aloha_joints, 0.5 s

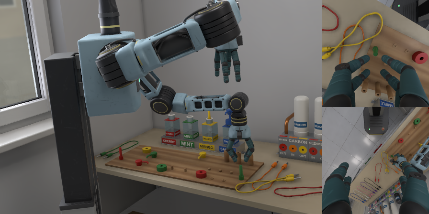R joints 109 21 -88 98 109 -97 -12, 411 -18 1257, 0 0 -100, 0 100 0, 112, tips 19 -66 131, 19 66 131, -19 66 131, -19 -66 131. L joints 29 18 -36 79 30 -93 13, 493 168 896, 0 -1 -100, -96 27 0, 24, tips 19 21 131, 19 -20 131, -19 -20 131, -19 20 131. Torso joints 857. Base. Camera 112 -1282 1482, 6 97 -24, 99 -8 -8
[0.498, 0.309, -0.620, 1.373, 0.524, -1.632, 0.229, 0.22, 0.019, 0.021, 0.131, 0.019, -0.020, 0.131, -0.019, -0.020, 0.131, -0.019, 0.020, 0.131, 1.908, 0.366, -1.530, 1.708, 1.906, -1.685, -0.203, 1.00, 0.019, -0.066, 0.131, 0.019, 0.066, 0.131, -0.019, 0.066, 0.131, -0.019, -0.066, 0.131, 0.857, 0.000, 0.000, 0.000]

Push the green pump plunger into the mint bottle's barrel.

[0.491, 0.285, -0.640, 1.284, 0.498, -1.551, 0.213, 0.23, 0.019, 0.021, 0.131, 0.019, -0.020, 0.131, -0.019, -0.019, 0.131, -0.019, 0.020, 0.131, 1.908, 0.366, -1.530, 1.708, 1.905, -1.685, -0.203, 1.00, 0.019, -0.066, 0.131, 0.019, 0.066, 0.131, -0.019, 0.066, 0.131, -0.019, -0.066, 0.131, 0.857, 0.000, 0.000, 0.000]
